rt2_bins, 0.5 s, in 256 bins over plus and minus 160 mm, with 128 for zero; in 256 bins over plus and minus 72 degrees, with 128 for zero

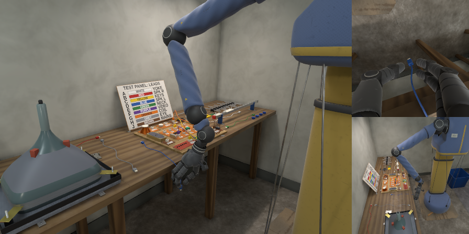R 376 -492 642, 26 -28 -93, 96 -3 28, 28, tips 0 -25 176, 15 24 178, -15 25 178. Base. Camera 960 195 1232, -59 -75 -29, -78 62 0

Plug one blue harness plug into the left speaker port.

0 130 124 120 128 128 128 217 128 131 128 128 126 128 128 126 128 128 128 128
